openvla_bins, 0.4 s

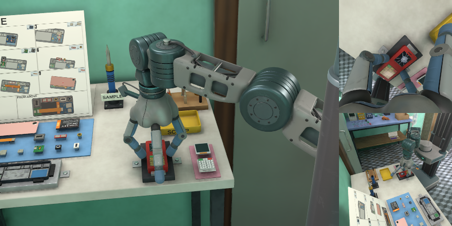R -31 91 1133, 4 85 52, 100 -8 5, 46, tips 0 -35 157, 124 0 138, 0 31 158, -124 0 138. Base. Camera 705, -4 -85 -52

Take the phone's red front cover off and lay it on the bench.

128 128 128 128 128 128 22 128 154 115 121 128 133 128 92 103 135 128 133 128 128 128
